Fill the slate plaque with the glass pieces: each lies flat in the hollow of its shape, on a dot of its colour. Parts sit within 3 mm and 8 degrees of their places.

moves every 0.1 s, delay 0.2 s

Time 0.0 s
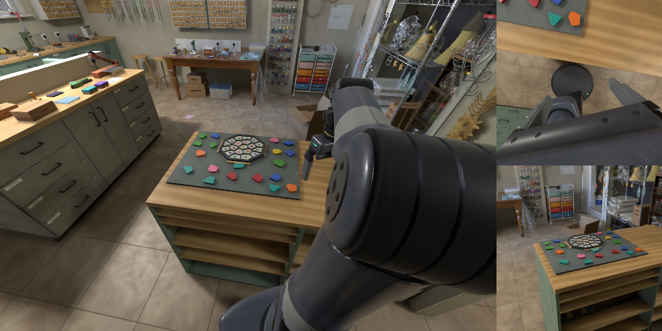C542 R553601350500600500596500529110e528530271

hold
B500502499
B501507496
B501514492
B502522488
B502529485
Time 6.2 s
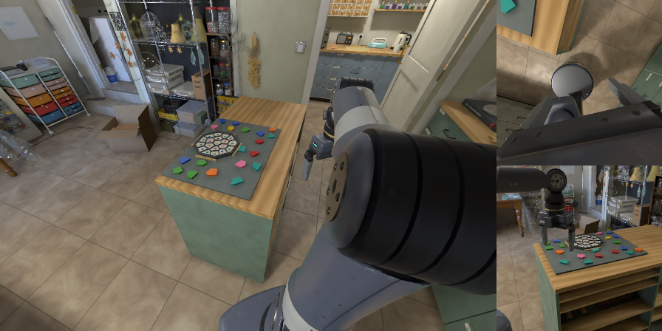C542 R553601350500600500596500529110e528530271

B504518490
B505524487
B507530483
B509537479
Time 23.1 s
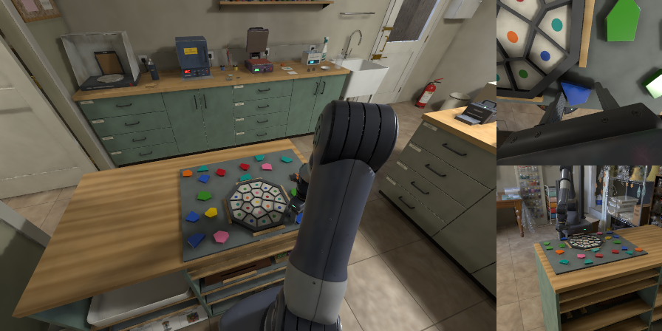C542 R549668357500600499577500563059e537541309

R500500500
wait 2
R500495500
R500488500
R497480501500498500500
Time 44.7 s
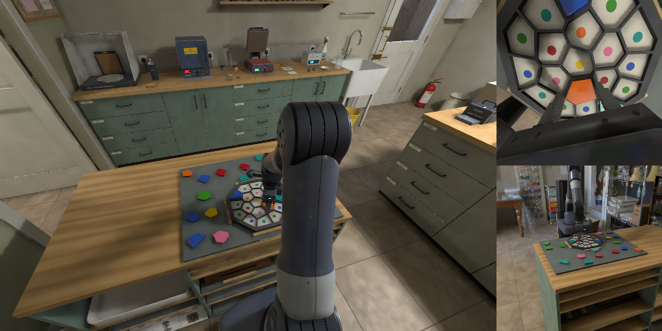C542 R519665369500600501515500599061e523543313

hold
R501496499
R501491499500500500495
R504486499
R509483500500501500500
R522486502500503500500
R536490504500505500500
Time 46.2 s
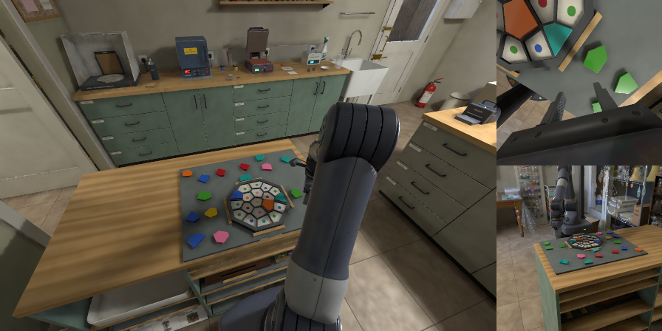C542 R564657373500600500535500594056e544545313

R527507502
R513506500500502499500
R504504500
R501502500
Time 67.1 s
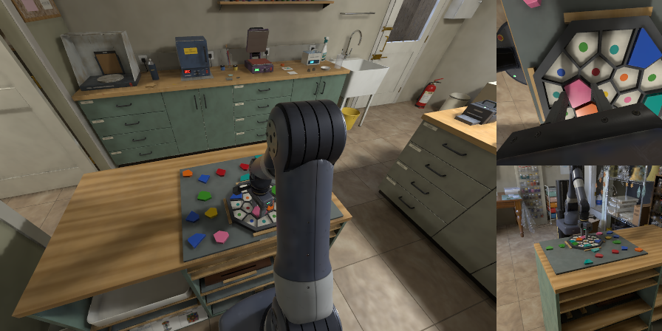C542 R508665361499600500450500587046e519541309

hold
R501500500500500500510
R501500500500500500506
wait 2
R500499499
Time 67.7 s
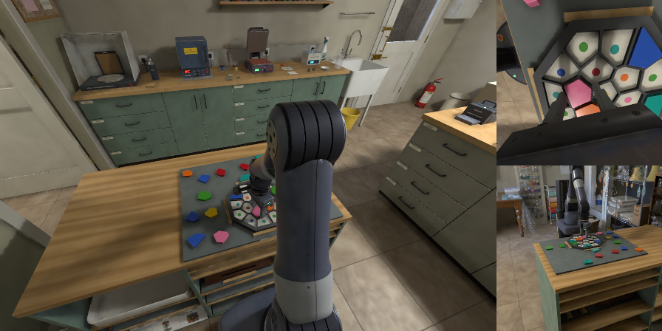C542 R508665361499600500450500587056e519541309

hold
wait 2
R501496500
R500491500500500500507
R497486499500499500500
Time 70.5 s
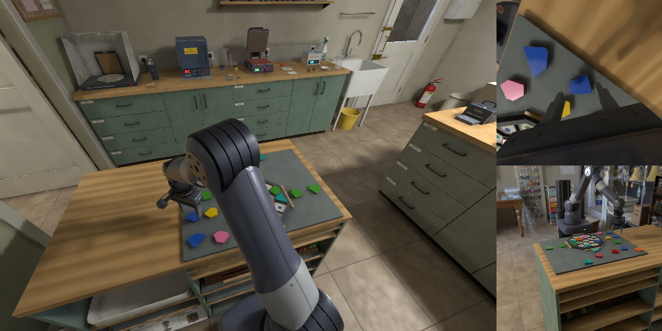C542 R444661356500600500407500536059e489549308

hold
R502504500
R502509500
R502513500
R501514500
R501510500
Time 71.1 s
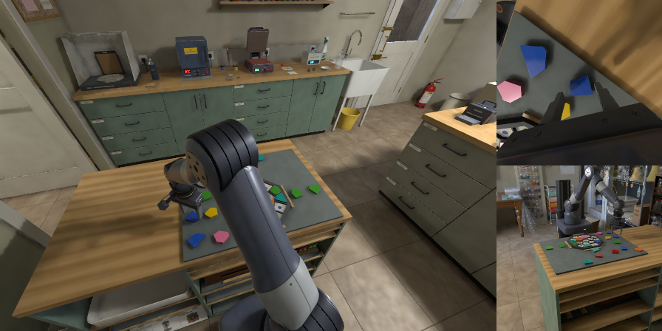C542 R444664356500600500407500536059e488550309

R501506500
hold
hold
R501499499500500501485
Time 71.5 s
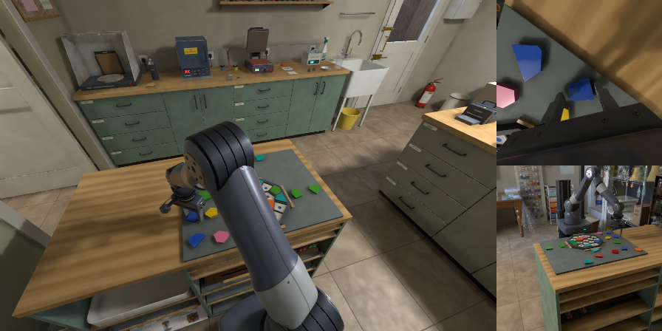C542 R444668356500600500407501536059e487552311

hold
R501499500500500500500
R501499500
hold
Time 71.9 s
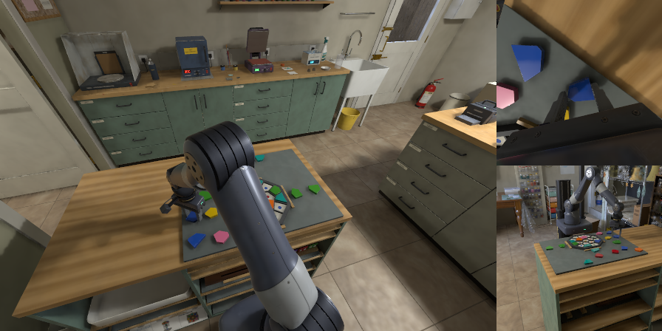C542 R444668356500600500407500536047e487552311

hold
R501494499
R502487500
R504480501500502500500
R510476504500506500500
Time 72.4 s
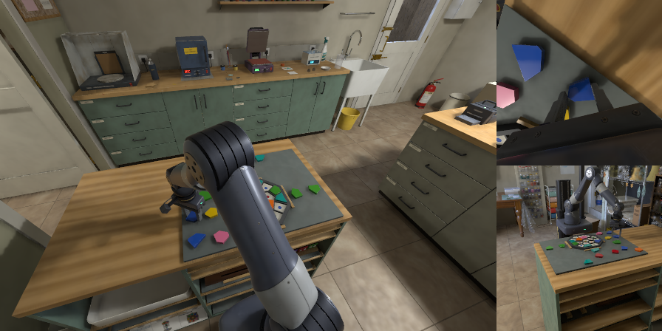C542 R444667356500600500407500536047e488551310

R522478510500514500500
R536485517500523500500
R551492525500532500500
R559497529500537500500
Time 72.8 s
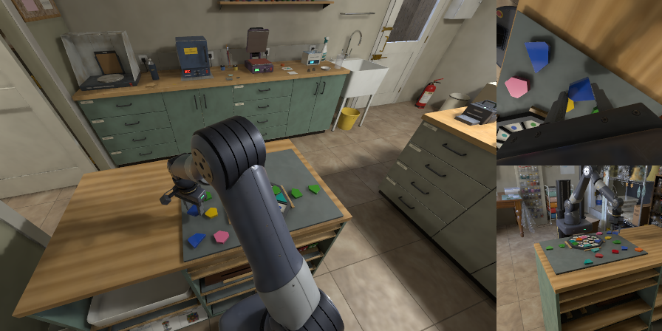C542 R451658359500600500413500550047e495547308

R563499531500540500500
R563499531500540499500
R563499531500540499500
R563500531500541499500
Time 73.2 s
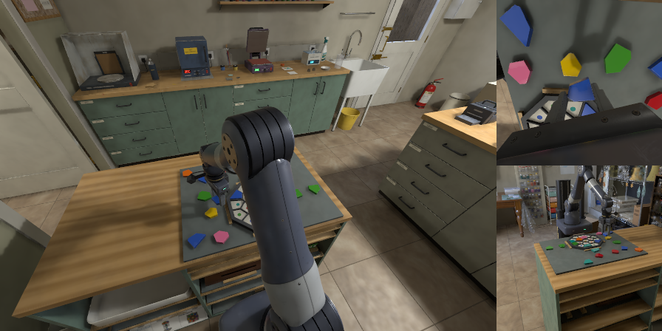C542 R475657372499600499454500589047e506545313

R564501532500541499500
R562503531500539499500
R553504526501534500500
R543506520501528500500
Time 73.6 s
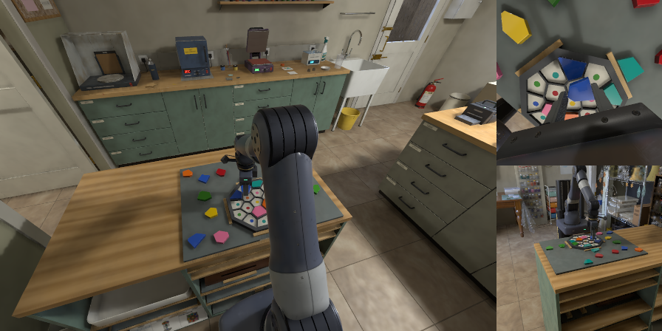C542 R499657384500600499506501600047e515547319

R527507513500518499500
R514507507500509499500
R504505502
R502502500
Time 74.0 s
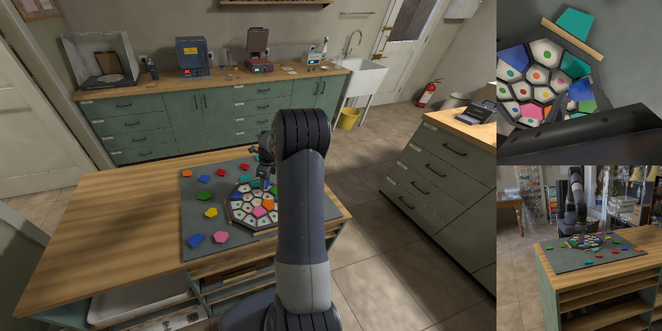C542 R517660393500600499546501589047e523551325

hold
R500500499
hold
hold
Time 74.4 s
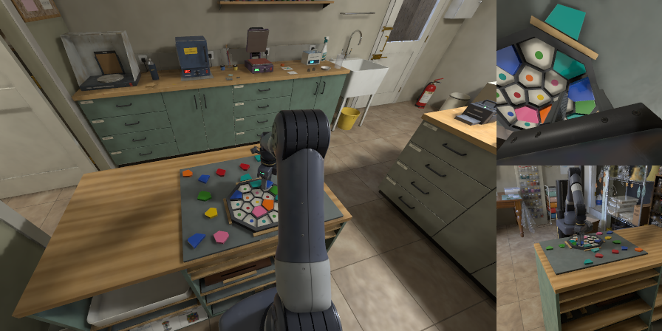C542 R519661394500600500548500588047e523552326

hold
hold
R500499499
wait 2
R499501499
R499503498500501500500
R500504498
R500504499
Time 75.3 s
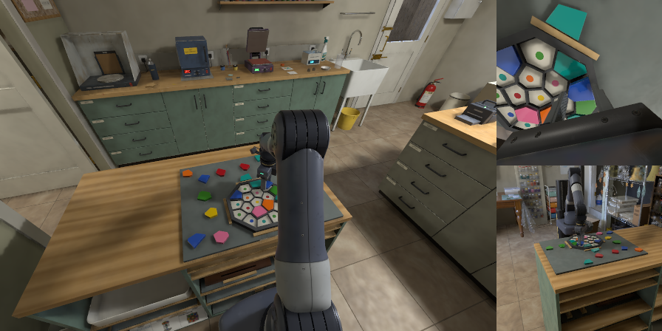C542 R518662394500600500548500588047e523552327

R500504500
R500505500
R501504499
R501503499
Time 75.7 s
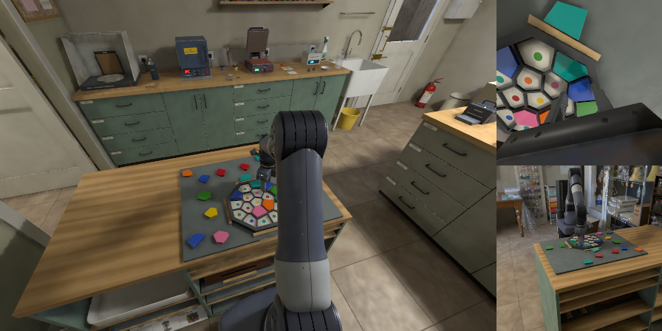C542 R518664394500600500549500587047e523553327

R500501499
hold
hold
R500499499500500500510
R500499499500500500506
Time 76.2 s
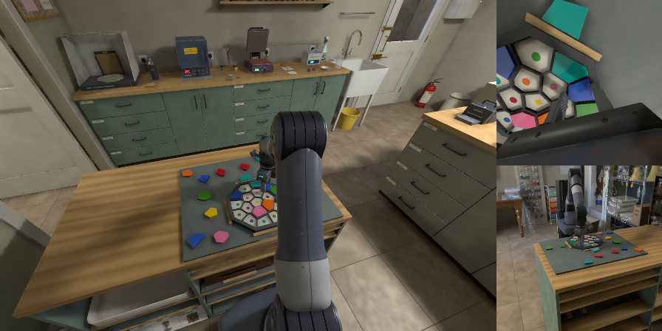C542 R518665394500600500549500587047e523554328

hold
hold
hold
hold
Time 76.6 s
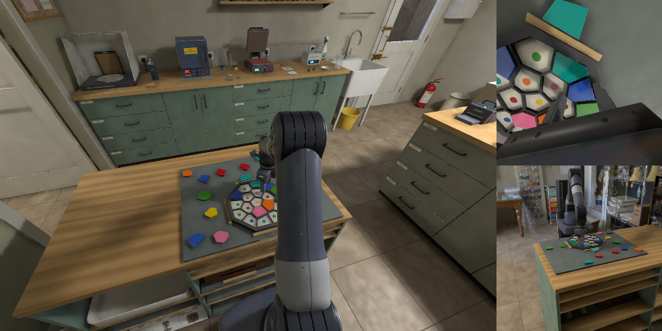C542 R518665394500600500549500587053e523554328

R501496500
R501492500501500501511
R500487503501501501500
R500484509501503500500
R499486525503509501500
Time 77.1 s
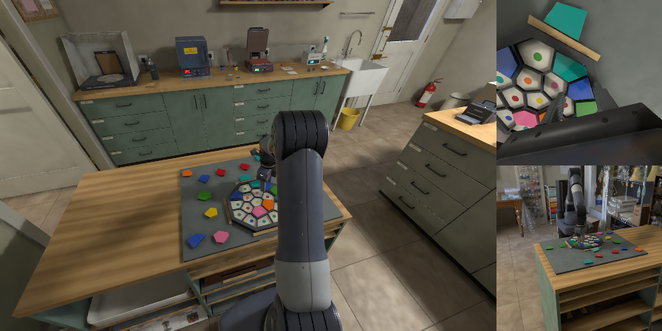C542 R518662395499600500549500587064e523553327

R498489542505515503500
R497495558507520505500
R497498569508523506500
R496500573509524507500
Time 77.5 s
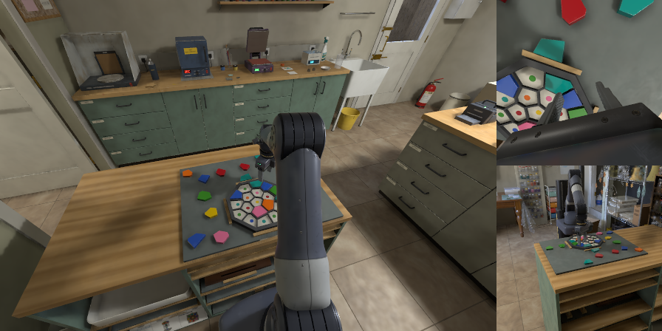C542 R517658412497600507566497575064e523559333

R496501572509524507500
R496503562507521507500
R497505551506517507500
R499506533505511505500
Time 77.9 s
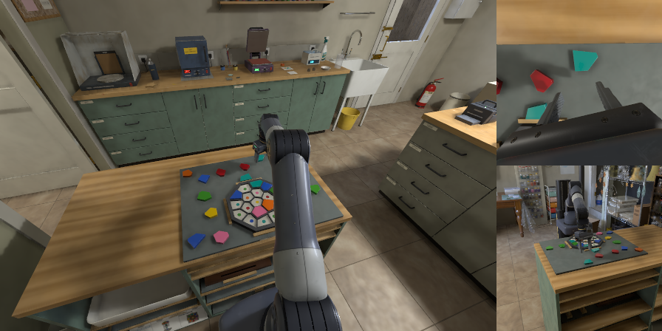C542 R515658439492598519586497551064e523574345

R500506515503506502500
R500504505
hold
R500501500
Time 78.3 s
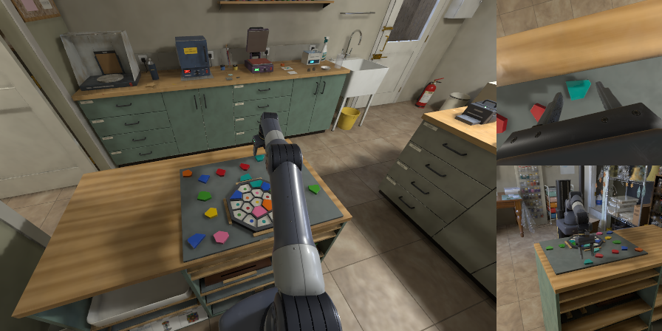C542 R514661451490596525593500537064e524591353

hold
hold
hold
R500503499500500501500
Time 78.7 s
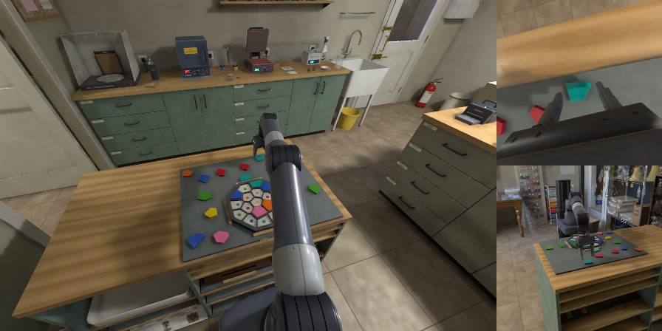C542 R514661452490596525593500538064e524591353

R500509499
R500513499
R500513500
R500510499
R500506499
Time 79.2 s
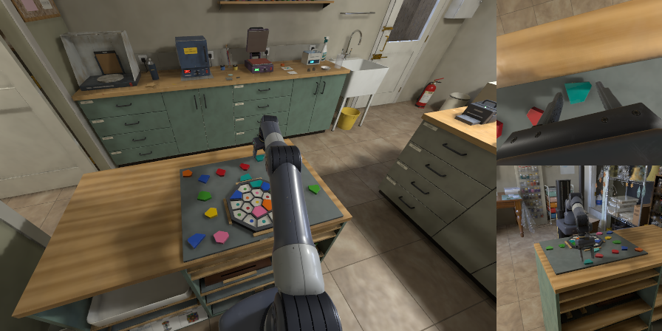C542 R514665452489596525593501538064e524593354

hold
hold
R500499499500500500485
hold
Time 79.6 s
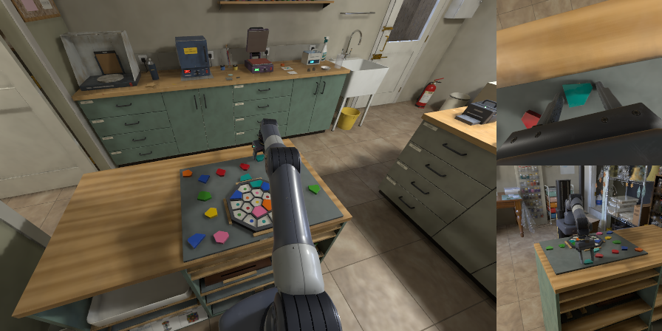C542 R514668452489596525593501538064e524594354

hold
hold
hold
hold
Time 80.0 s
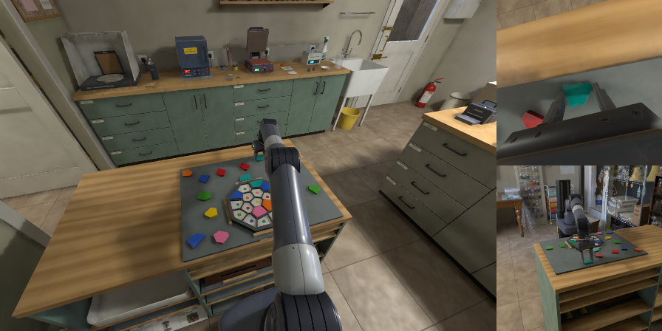C542 R514668452489596525593501538052e524594354

R501494499
R501487499
R499478497
R497475491500501500500
R493477480
R489483467500501500500
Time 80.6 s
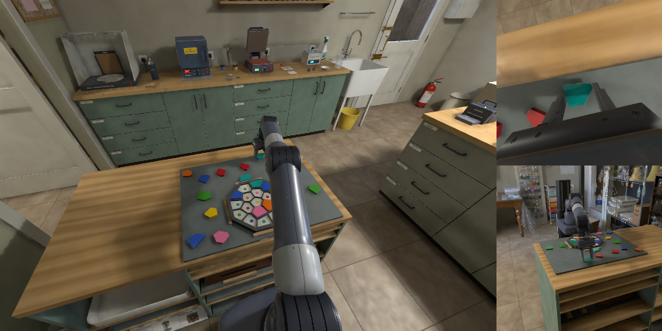C542 R514664451489596525593501538052e524592353

R485491455500501500500
R482497447500502500500
R481499442
R481499442499502500500
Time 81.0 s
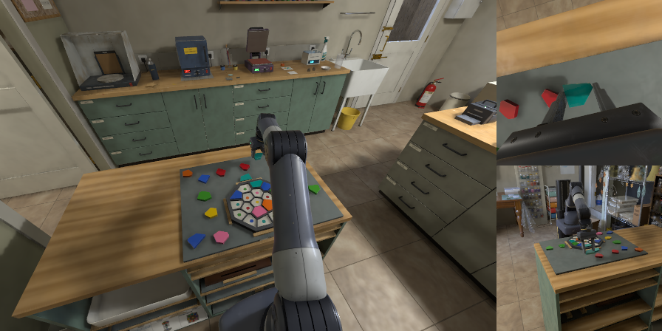C542 R510657439490596526593500536052e522572344

R481500441
R481500443499502500500
R480500443
R480500442499501500500
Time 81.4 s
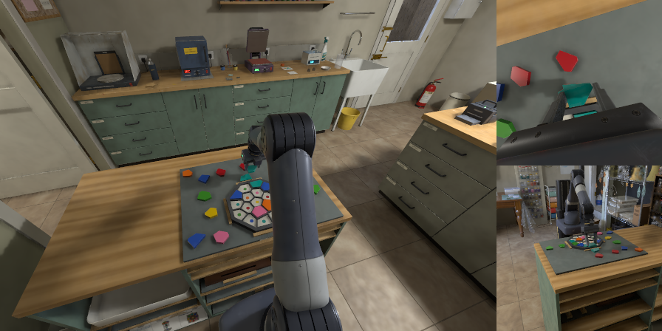C542 R501656414490596526594500533052e518554328

R481501444499502500500
R482502445
R484504451499502501500
R488506461
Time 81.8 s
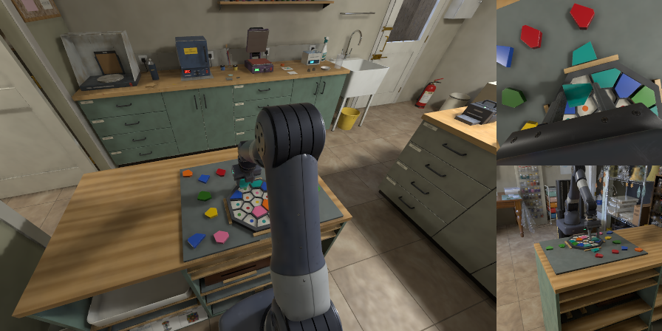C542 R492657386492596526595500530052e514542310

R493507476
R496507487
R498505495
R500503498
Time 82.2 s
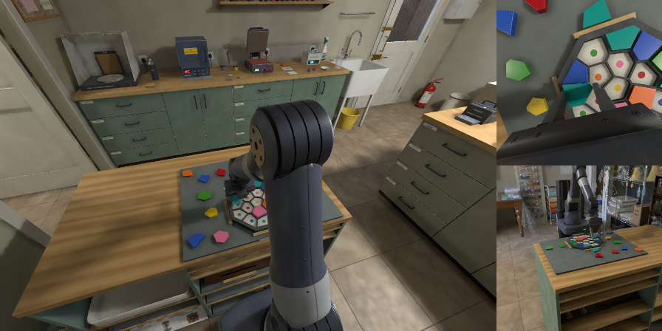C542 R488659373491596526596501529052e513540305

R501501500
hold
hold
hold
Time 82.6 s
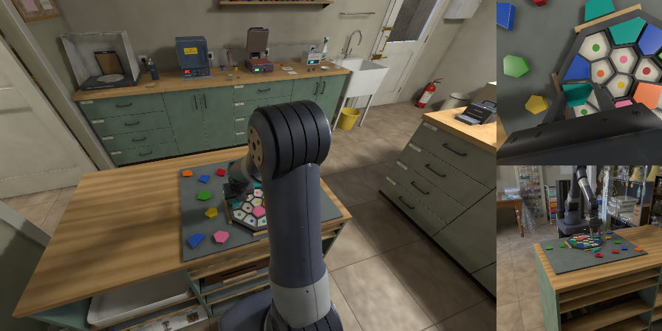C542 R487661371491596526596501529052e512540305

R501502500
R501504500
R501505500
R500504500
R500504500
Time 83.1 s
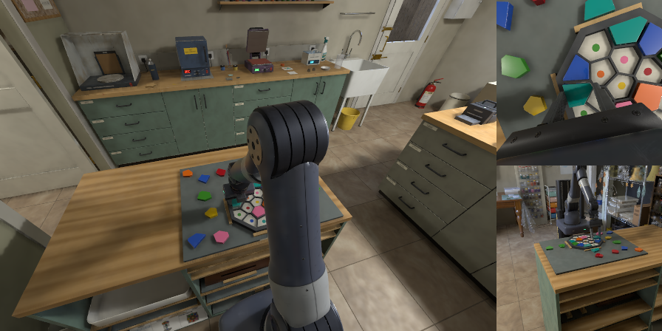C542 R487663372491596525596501529052e512541307

R501504499
R501503499
R501502500501501500500
hold
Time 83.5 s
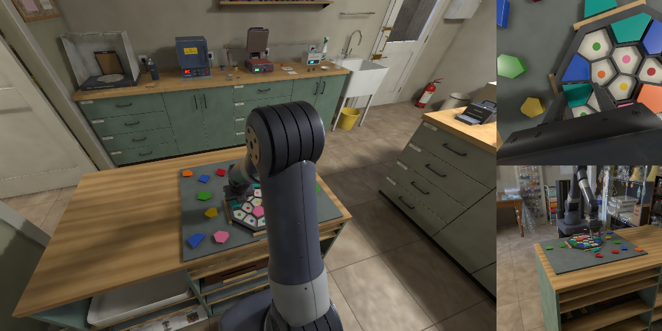C542 R487664371491596525596501529052e511541308

R500500499500500500500
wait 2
R501500500500500500510
R501500500500500500506
hold
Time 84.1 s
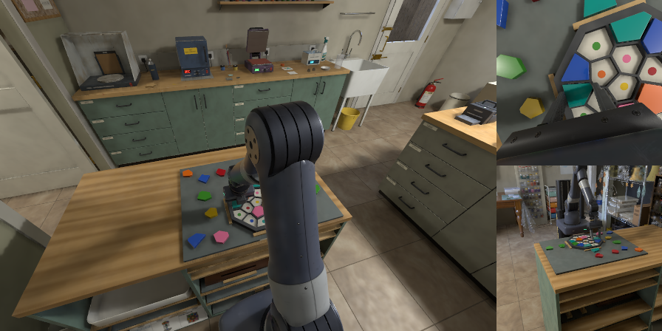C542 R487665372491596526596501528052e511541308

hold
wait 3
R500496499
R500491499500500499506
R498486497500498499500
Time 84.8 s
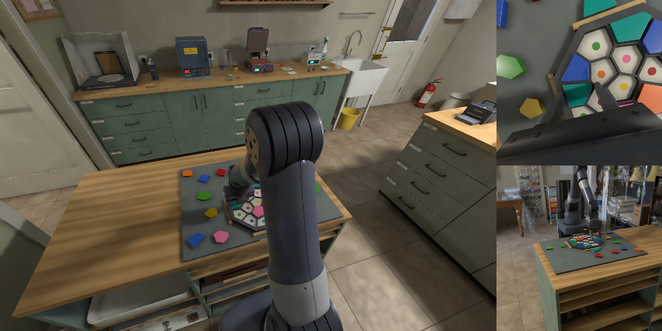C542 R487664371491596526596501528058e511541308

R494483493499494498500
R485486482498485496500
R474490470496476493500
R463495458494467491500
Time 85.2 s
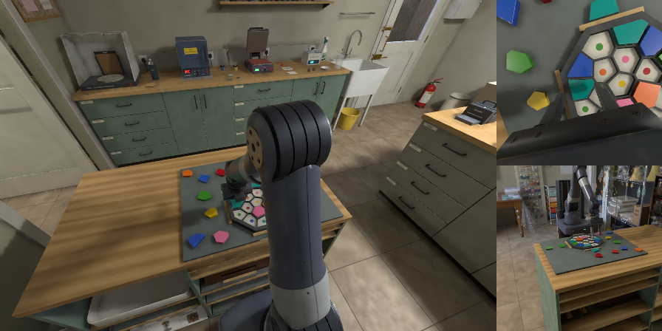C542 R485659369492597524594499535064e512539304

R456498451493461490500
R454501448492458491500
R454503448492457493500
R461505455492463495500
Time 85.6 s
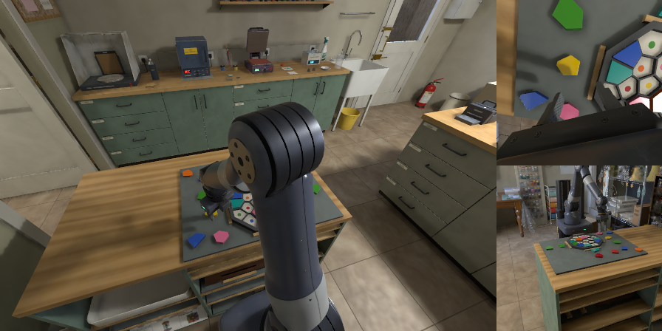C542 R466657348497599511556492582064e504538296

R468506464493470497500
R480506477495481499500
R490506488497490500500
R497504496
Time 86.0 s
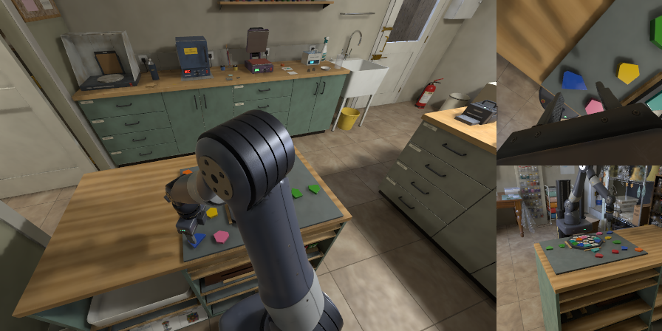C542 R452659332500600501515499599064e497539294

R500503499499500500500
hold
hold
hold
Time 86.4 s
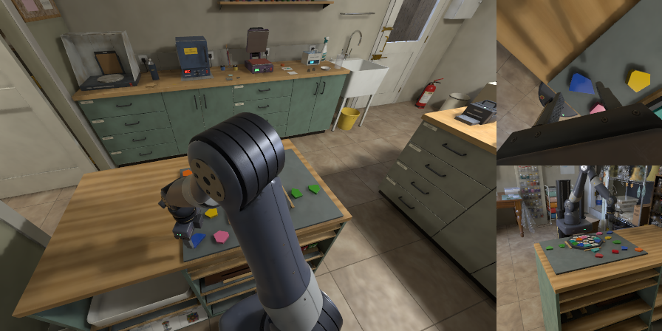C542 R451661331501600500512500599064e495540294

hold
R501500500
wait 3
R502504500
R502509500
R501513501
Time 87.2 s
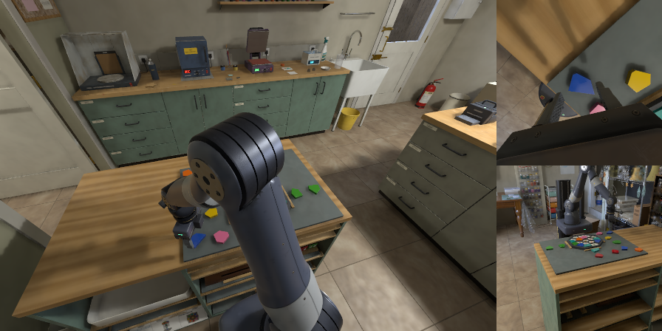C542 R452662331500600500512500599064e495541295

R501514501
R501511500500499500500
R501506499
hold
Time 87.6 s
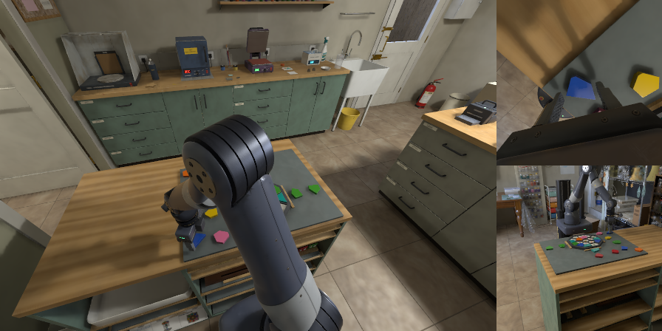C542 R452667332500600500512500599064e493542297

R501500500
R501499500501500501485
hold
R501499500500500500500
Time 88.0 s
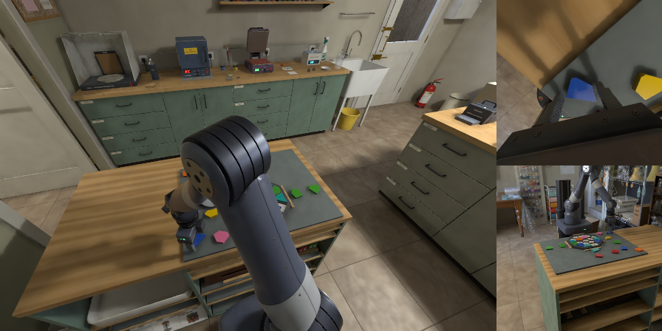C542 R452668332500600500511500599064e492543298

R501500500
hold
hold
R501494500
R502487500500501500500
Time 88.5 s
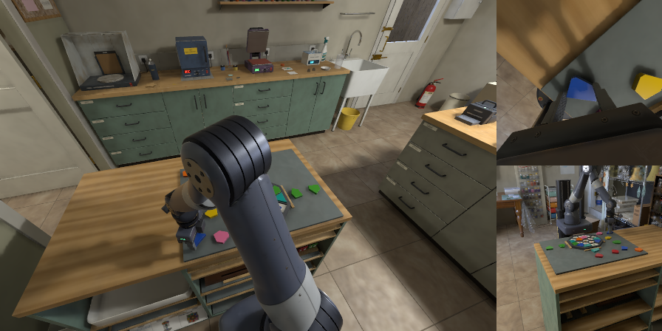C542 R452668332500600500511500599053e492543298

R504480501500503500500
R509476503500507500500
R523478508500519500500
R537484514500532500500
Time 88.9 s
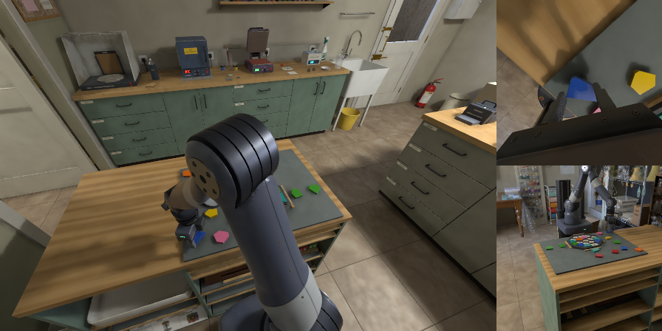C542 R452663332500600500513500599053e495541295

R551491520500544500500
R559497523500552500500
R564501525500556499500
R563503524500555499500
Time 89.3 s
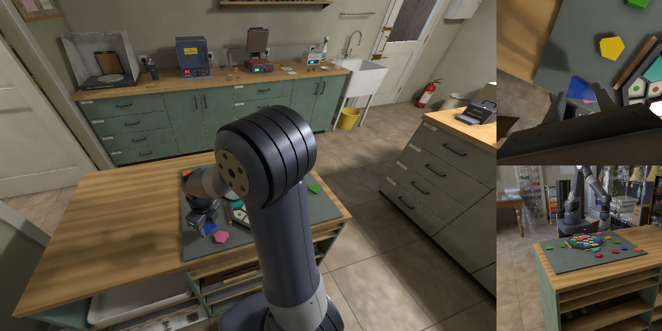C542 R467656338500600500555500584053e505537293

R555504521500547499500
R544506517501538499500
R528507511501525499500
R514507505500512499500
